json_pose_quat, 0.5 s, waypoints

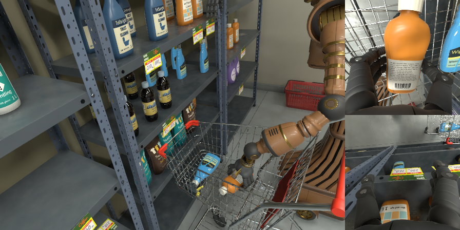R 665 40 1306, 0 0 -100, 0 100 0, 126, tips 0 -75 145, 23 74 147, 0 74 147, -23 74 147. L 336 604 613, 29 -4 -96, 90 -32 29, 72, tips 0 49 145, 23 -40 147, 0 -41 147, -23 -41 147. Camera 74 1415 1547, 51 -68 -52, -84 -53 -13
{"right": {"position": [0.665, 0.040, 1.306], "rotation": [0.000, 0.000, -1.000, 0.000], "gripper": 0.126, "thumb": [0.000, -0.075, 0.145], "index": [0.023, 0.074, 0.147], "middle": [0.000, 0.074, 0.147], "ring": [-0.023, 0.074, 0.147]}, "left": {"position": [0.336, 0.604, 0.613], "rotation": [0.101, 0.805, 0.575, 0.108], "gripper": 0.072, "thumb": [0.000, 0.049, 0.145], "index": [0.023, -0.040, 0.147], "middle": [0.000, -0.041, 0.147], "ring": [-0.023, -0.041, 0.147]}}

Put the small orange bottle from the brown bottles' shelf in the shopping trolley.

{"right": {"position": [0.665, 0.039, 1.306]}, "left": {"position": [0.332, 0.604, 0.602], "rotation": [0.101, 0.805, 0.576, 0.103], "gripper": 0.058, "thumb": [0.000, 0.016, 0.139], "index": [0.023, -0.021, 0.144], "middle": [0.000, -0.022, 0.144], "ring": [-0.023, -0.022, 0.144]}}
